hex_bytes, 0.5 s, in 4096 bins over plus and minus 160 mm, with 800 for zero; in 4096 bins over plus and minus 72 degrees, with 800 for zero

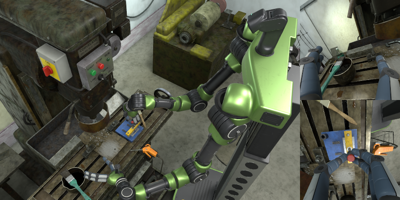R -95 1244 874, 7 100 -3, 81 -7 -58, 7, tips 0 -13 145, 12 12 146, -12 9 146. L -257 1202 576, -88 0 48, 43 44 79, 126, tips 0 75 145, 12 -74 147, -12 -74 147. Base. Camera 1355, 1 77 64, 100 -1 0

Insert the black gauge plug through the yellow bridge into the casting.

7FD7F882A800800800FFF800800800800800800800800800800800800800800800000800800800800800800800800800800800800
